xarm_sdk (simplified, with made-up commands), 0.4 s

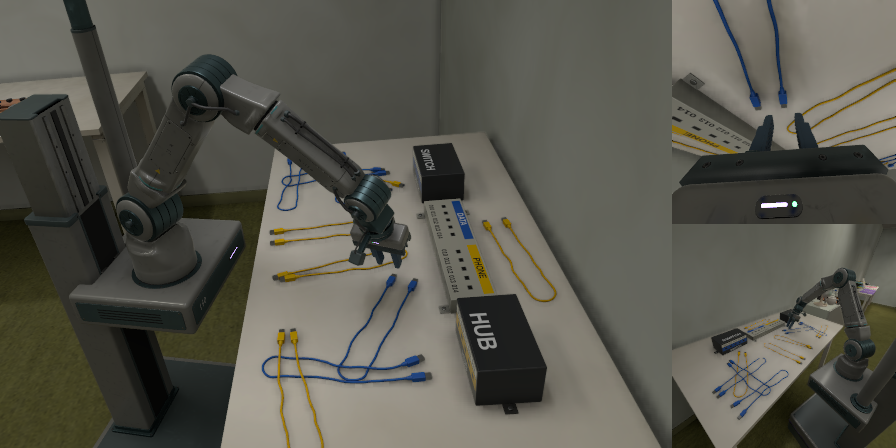R 593 12 69, 10 39 -92, -97 24 0, 30. Base. Camera 752 -987 816, -22 81 -54, 97 21 -8
arm.set_servo_cartesian([592.9, 11.5, 69.2, 179.9, 23.6, -103.9])
arm.set_gripper_position(232)
base.move(0.0, 0.0, 0.0)

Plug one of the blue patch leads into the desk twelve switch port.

arm.set_servo_cartesian([592.7, 11.7, 56.8, 180.0, 23.5, -104.0])
